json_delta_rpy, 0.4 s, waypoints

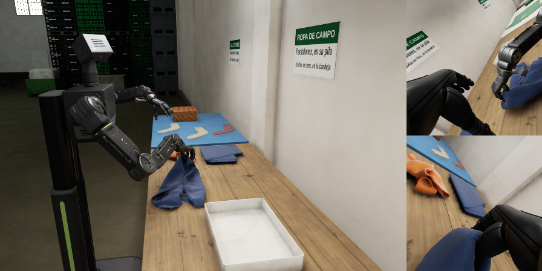R 491 133 902, 18 18 -97, 68 69 26, 4, tips 14 26 105, 18 43 106, 2 41 107, -11 39 103, -23 40 91. L 359 277 1121, 24 -25 -94, -67 66 -34, 81, tips 13 10 103, 18 -89 104, 3 -90 105, -11 -90 102, -24 -88 86. Base. Camera 363 -1360 1470, 14 95 -28, 99 -15 -1

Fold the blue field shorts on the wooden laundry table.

{"right": {"position": {"x": 2.6, "y": 17.1, "z": -22.5}, "rotation": {"roll": -0.8, "pitch": 1.3, "yaw": 0.0}, "grip": 0.00, "thumb": {"thumb_x": 3.1, "thumb_y": 34.5, "thumb_z": -16.3}, "index": {"index_x": -2.8, "index_y": -20.9, "index_z": -10.9}, "middle": {"middle_x": 2.4, "middle_y": -11.9, "middle_z": -6.9}, "ring": {"ring_x": 0.4, "ring_y": -0.4, "ring_z": -0.8}, "little": {"little_x": 0.5, "little_y": 0.5, "little_z": 0.9}}, "left": {"position": {"x": 0.0, "y": 0.1, "z": 0.0}, "rotation": {"roll": 0.1, "pitch": 0.0, "yaw": 0.0}}}
